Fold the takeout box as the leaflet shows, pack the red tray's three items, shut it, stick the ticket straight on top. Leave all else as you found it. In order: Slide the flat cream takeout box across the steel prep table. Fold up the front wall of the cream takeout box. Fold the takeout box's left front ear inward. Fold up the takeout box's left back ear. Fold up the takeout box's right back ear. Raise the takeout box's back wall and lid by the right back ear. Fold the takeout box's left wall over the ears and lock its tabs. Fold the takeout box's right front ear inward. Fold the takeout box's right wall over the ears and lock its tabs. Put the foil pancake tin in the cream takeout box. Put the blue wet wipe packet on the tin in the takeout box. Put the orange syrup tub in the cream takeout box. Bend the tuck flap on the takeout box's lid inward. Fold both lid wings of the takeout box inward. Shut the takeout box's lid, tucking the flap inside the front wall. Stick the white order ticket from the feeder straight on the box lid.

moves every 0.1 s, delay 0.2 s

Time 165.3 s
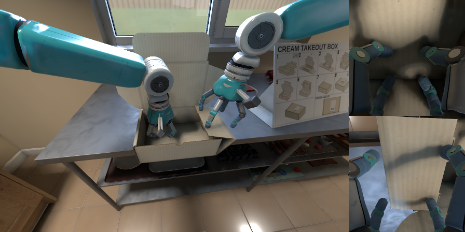C539 R535558322485599500422489562095t500445623i562500622m500554623r446500623e605477300 L491575327500599517439513422055t500533621i534500621m500465623r465500623e432496285 E493539

R502500501500500502500t500496500m500504500r496500500
R502501501t500495500i503500500m500505500r495500500
R502502501499500503500t500496500i503500501m500504500r496500500
R503504501499500508500t500495500i504500501m500505500r495500500
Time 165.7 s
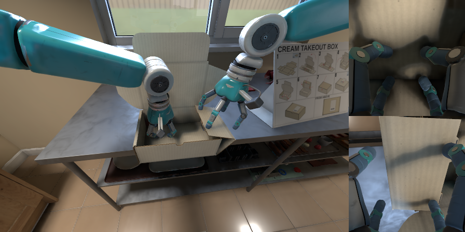C539 R536558323482598500422486562106t500440623i565500622m500560623r440500623e607478299 L491575327500599517439513422055t500533621i534500621m500465623r465500623e432496285 E493539

R503505501499500513500
R502506500498500515500i501500500
R500505501498500514500t500503500i496500500m500498500r502500500
R499504501499500512500i495500500
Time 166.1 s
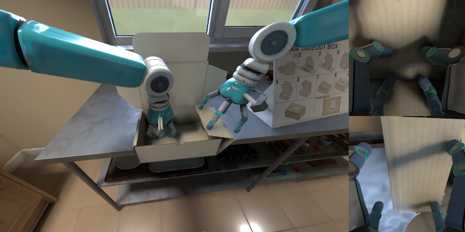C539 R536560323469595498425477562117t500435623i570500623m500565623r435500623e612480296 L491575327500599517439513422055t500533621i534500621m500465623r465500623e432496285 E493539

R498502501500499510500t500505500i494500500m500495500r505500500
R498501501500500507500i494500501
R498500501500500505500i494500501m500495500r505500500
R497500500t500501500i494500501m500496500r504500500
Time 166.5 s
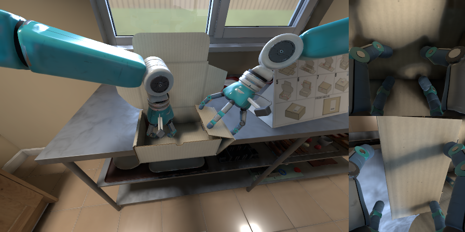C539 R536561323453588496430465562109t500439623i565500623m500561623r439500623e617485291 L491575327500599517439513422055t500533621i534500621m500465623r465500623e432496285 E493539

R497499500t500502500i494500500m500495500r505500500
R497499500m500496500r504500500
R497499501t500507500i495500500m500495500r505500500
R497499501t500503500i494500500m500495500r505500500
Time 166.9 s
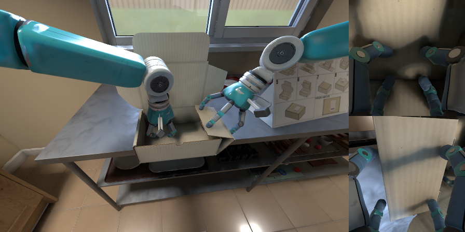C539 R534561322450586496431463562102t500441623i561500623m500556623r444500623e618486291 L491575327500599517439513422055t500533621i534500621m500465623r465500623e432496285 E493539

R497498500t500507500i494500501m500495500r505500500
R497498500t500501500i494500501m500495500r505500500
R497499500t500506500i489500500m500495500r499500500
R497499500t500507500i495500500m500495500r499500500
